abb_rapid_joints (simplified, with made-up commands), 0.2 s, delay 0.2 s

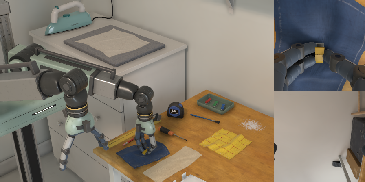R joints -18 105 209 0 -105 -72, 626 23 275, 0 0 -100, 0 100 0, 126, tips 0 -75 146, 12 74 147, -12 74 147. L joints 29 79 69 0 -79 151, 470 401 18, 0 -1 -100, 100 0 0, 8, tips 0 13 146, 12 -12 147, -12 -13 146. Torso joints 594. Camera 1554 -523 1056, -68 56 -48, 66 75 -6
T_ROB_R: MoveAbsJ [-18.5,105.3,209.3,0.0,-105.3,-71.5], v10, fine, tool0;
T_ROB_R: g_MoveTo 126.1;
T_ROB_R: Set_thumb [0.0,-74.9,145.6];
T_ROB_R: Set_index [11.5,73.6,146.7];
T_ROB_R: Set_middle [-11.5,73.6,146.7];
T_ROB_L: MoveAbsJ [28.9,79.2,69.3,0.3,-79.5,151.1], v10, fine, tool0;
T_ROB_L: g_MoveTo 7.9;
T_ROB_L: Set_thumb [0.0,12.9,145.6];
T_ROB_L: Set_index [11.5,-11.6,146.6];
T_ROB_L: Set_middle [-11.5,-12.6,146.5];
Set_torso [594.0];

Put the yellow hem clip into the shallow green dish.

T_ROB_L: MoveAbsJ [29.9,83.7,67.8,0.3,-84.0,150.2], v150, fine, tool0;
T_ROB_L: g_MoveTo 0.0;
T_ROB_L: Set_thumb [0.0,3.1,141.8];
T_ROB_L: Set_index [11.5,-3.7,143.9];
T_ROB_L: Set_middle [-11.5,-5.3,143.8];
